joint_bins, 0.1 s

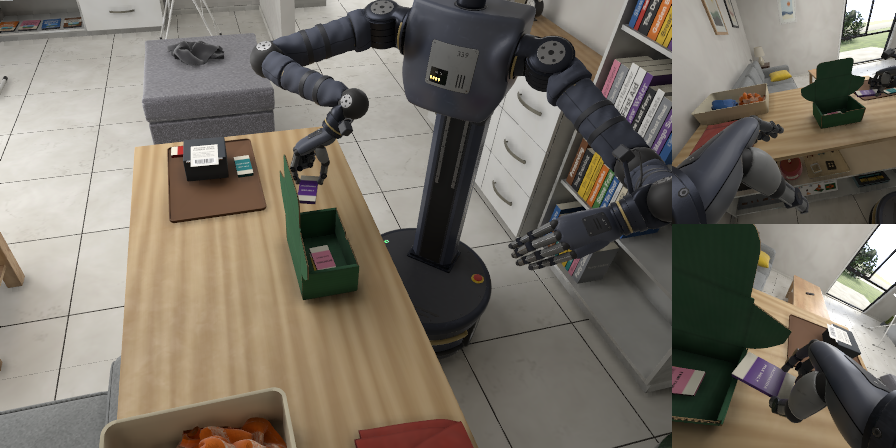R joints 74 45 -87 125 43 -111 138, 481 -204 132, 18 10 -98, 50 -87 0, 25, tips 15 19 124, 15 74 125, 7 45 63, -10 42 56, -22 42 51. L joints 52 54 -20 73 103 -90 -19, 562 361 264, -18 -47 -86, -81 57 -14, 96, tips 15 12 123, 21 -106 124, 4 -106 125, -13 -107 122, -28 -104 102. Torso joints 692. Base. Camera 1366 372 927, -65 -36 -67, -51 86 3

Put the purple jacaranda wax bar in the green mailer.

132 118 126 114 129 135 118 27 128 128 128 128 128 128 128 128 128 128 128 128 128 128 128 128 128 128 128 128 128 128 255 128 128 128 128 128 128 128 128 128 128 128 128 128 128 128 127 128 128 128
